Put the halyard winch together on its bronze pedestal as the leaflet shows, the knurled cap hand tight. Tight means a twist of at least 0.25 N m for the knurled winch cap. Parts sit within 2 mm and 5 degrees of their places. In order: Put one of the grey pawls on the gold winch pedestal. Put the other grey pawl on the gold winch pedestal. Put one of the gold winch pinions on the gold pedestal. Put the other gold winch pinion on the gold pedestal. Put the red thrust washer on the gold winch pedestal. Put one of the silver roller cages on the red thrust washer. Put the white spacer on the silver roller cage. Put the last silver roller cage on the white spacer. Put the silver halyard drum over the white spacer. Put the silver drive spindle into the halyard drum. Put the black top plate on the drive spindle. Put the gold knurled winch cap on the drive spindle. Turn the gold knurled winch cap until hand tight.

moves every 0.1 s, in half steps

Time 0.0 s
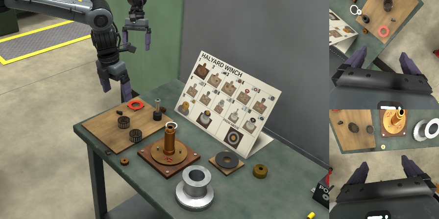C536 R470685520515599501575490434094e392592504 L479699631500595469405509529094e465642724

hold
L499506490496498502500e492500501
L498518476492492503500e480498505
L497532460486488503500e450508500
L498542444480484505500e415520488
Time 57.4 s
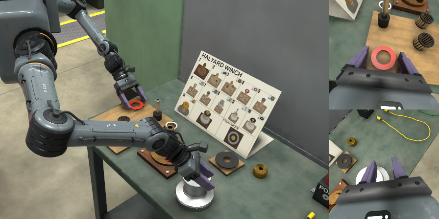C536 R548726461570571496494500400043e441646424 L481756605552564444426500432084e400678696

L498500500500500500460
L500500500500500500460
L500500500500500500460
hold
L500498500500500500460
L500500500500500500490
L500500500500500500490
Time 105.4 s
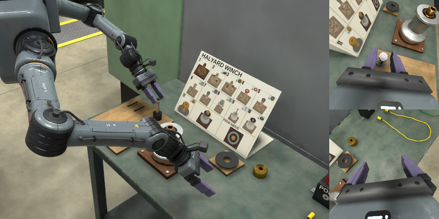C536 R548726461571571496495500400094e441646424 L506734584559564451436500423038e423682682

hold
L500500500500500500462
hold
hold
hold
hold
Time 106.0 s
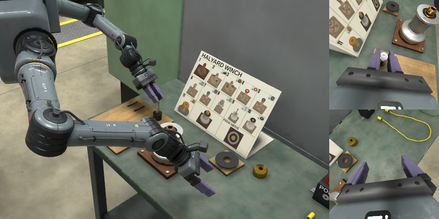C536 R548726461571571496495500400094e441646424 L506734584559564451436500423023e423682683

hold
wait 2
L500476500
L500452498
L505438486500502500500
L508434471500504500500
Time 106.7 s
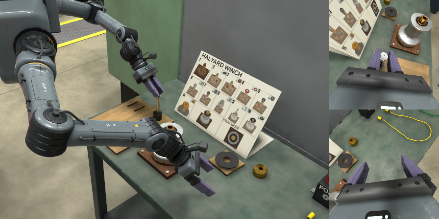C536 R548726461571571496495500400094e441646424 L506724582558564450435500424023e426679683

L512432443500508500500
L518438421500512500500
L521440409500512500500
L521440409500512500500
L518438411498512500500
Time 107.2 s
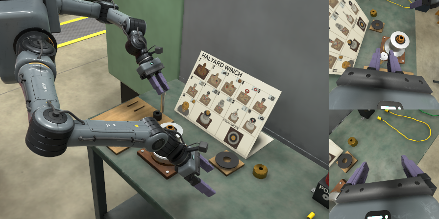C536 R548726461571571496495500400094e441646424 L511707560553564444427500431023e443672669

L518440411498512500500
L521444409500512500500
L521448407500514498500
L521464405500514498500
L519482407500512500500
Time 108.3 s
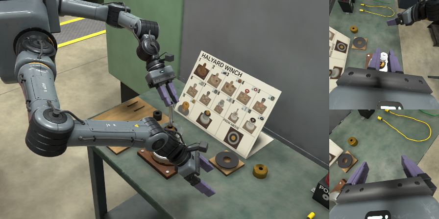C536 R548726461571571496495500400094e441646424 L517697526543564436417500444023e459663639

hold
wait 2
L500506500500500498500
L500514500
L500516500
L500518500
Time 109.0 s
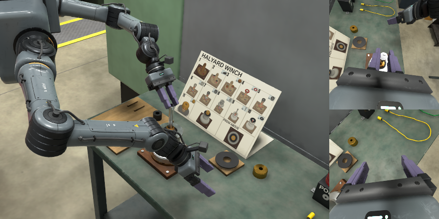C536 R548726461571571496495500400094e441646424 L517700526543564436417500444023e459665639

L500532500
L500546502
L500552502
L500556500
L500554500
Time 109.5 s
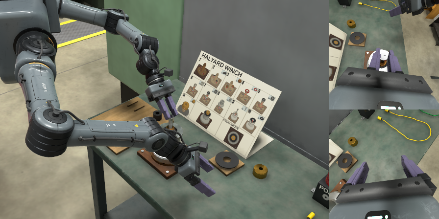C536 R548726461571571496495500400094e441646424 L517714526543564436417500444023e457671639

L500554500
L500542500
L500528500
L500512500
hold
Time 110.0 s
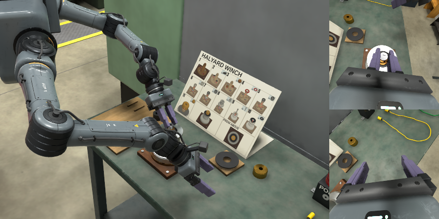C536 R548726461571571496495500400094e441646424 L517722526543564436417500444023e455676639

hold
L500500500500500500511
hold
hold
hold
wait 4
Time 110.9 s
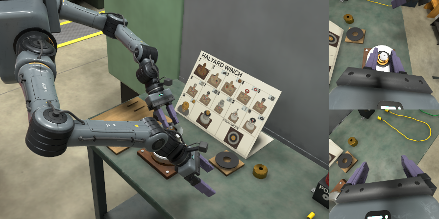C536 R548726461571571496495500400094e441646424 L517722526543564436417500444034e455676639

R509506521500494500500 L489488517
R519514545500486500500 L477478536
R529522572500478500500 L469482566
R534528585500472500500e554516526 L460490583502500502500
R535530595500470500500e562516534 L455500591
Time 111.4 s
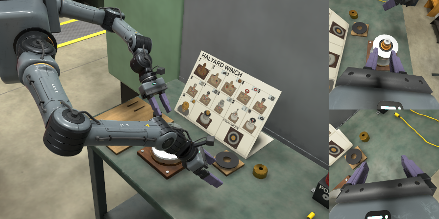C536 R555731478570571510513500401094e450649428 L509718541543564437417501444034e451675653

R537528595500468500500e561518538 L455508593502502502500
R535532595500468500500e561518542 L455512595
R535530595500468500500 L455510595502500502500
R535530595500468500500 L455510595504500502500
R535532593500470500500 L457510593
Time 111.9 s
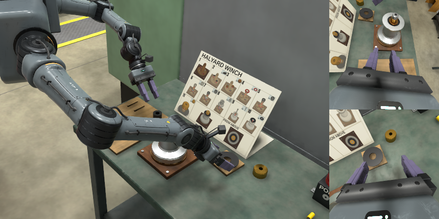C536 R566740504564571530543500410094e467654440 L497721568542566438417501444034e436674676

R536532591500470500500 L455510595502502502500
R532532583500474500500 L455510595502500504500
R522536556500484498500 L457510595504500502500
R514534527500492498500 L457510593504502502500
R506522506 L455510593
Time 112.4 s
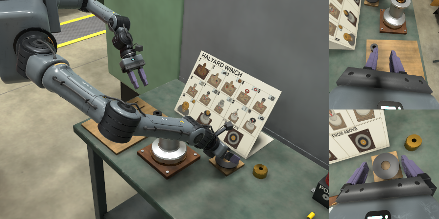C536 R573749520558571540557500418094e478661454 L485723595540569440417500445034e414669694

L455510593502500502500
R500500500 L457510591502500502500
L460510585502500502500
L469506568502500502500
L479504547
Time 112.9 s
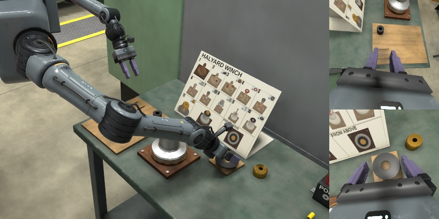C536 R573749520558571540557500418094e478661454 L475725617539570441417500445034e392661704

L490504523
hold
hold
hold
hold
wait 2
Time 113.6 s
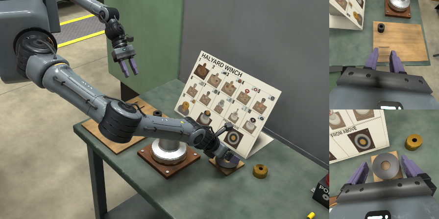C536 R573749520558571540557500418094e478661454 L474726619539570441417500445034e389660705

R496516496
R492532493500500502500
R496532500
R508522505
R513512509
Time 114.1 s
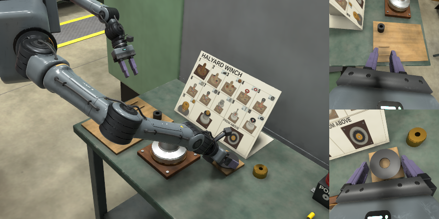C536 R573755519558571540557500418094e479664456 L474726619539570441417500445034e389660705

R515506511
R510502507
hold
hold
R500500498500500500460
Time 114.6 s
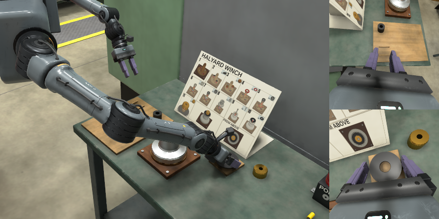C536 R575756521558571540557500418094e480665459 L474726619539570441417500445034e389660705

R500500500500500500460
R500500500500500500460
hold
hold
R500500500500500500490
R500500500500500500490
R500500500500500500490
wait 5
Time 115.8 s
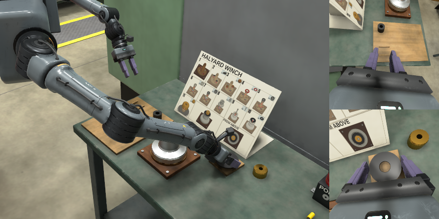C536 R575756521558571540557500418091e480665459 L474726619539570441417500445034e389660705

R498478500
R490456501500496500500
R466438506500486500500
R439434510500476500500
R425432513500472500500e466456445
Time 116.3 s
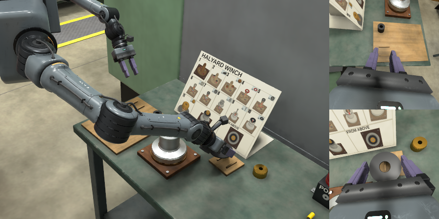C536 R565742522553571547567499426091e476658450 L474726619539570441417500445034e389660705

R421432514502470500500e467456452
R419432512502468502500
R419434512500466502500
R419434512500468500500
R417434514500468500500
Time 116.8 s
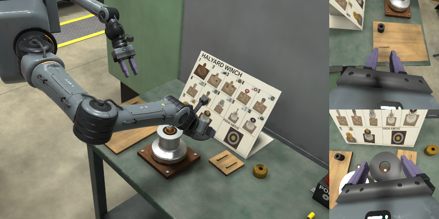C536 R543723526537571560586499448091e465648438 L474726619539570441417500445034e389660705

R413438514500466502500
R413448512500466502500
R413468512502466502500
R417488512502466500500
R437508510500476500500
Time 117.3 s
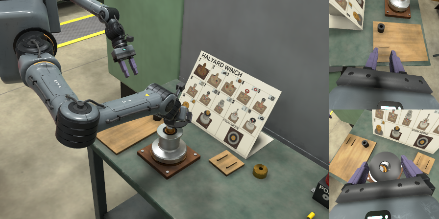C536 R520714529517571569597499477091e456645431 L474726619539570441417500445034e389660705

R464520505500486502500
R484516501
R496506500500498500500
hold
hold
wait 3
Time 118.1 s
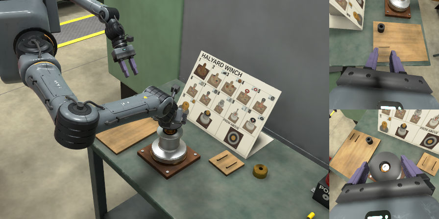C536 R517717530514571569598500481091e455646431 L474726619539570441417500445034e389660705

R502516500
R502530500
R502528502
R500520500
R500518500
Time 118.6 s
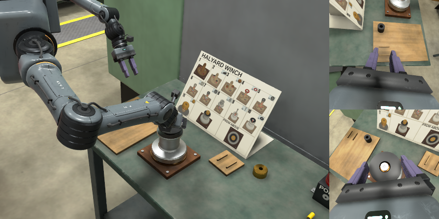C536 R517722530513571569598500481091e457647432 L474726619539570441417500445034e389660705

R500516500
R500516498
R500514498
R500508500
hold
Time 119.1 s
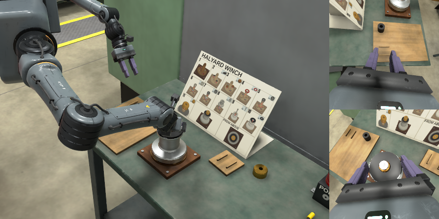C536 R517726530514571569598500481091e457648432 L474726619539570441417500445034e389660705

hold
R500500500498500500510
hold
R500498500500500500500
hold
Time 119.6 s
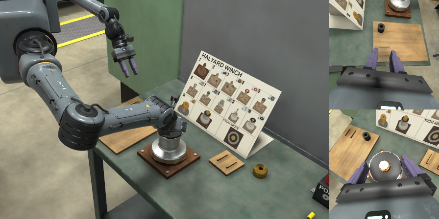C536 R517726530514571569598500481094e458648432 L474726619539570441417500445034e389660705

hold
hold
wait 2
R503484482500502500500
R509470461502506500474
R532468442502518498500
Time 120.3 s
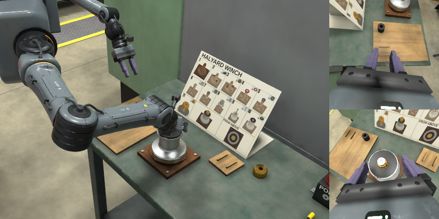C536 R518722524517571569597500477094e454647430 L474726619539570441417500445034e389660705

R559474434502530498500
R573480433504534498500
R577486435506536496500
R579488437504538496500
R576490441504538496500
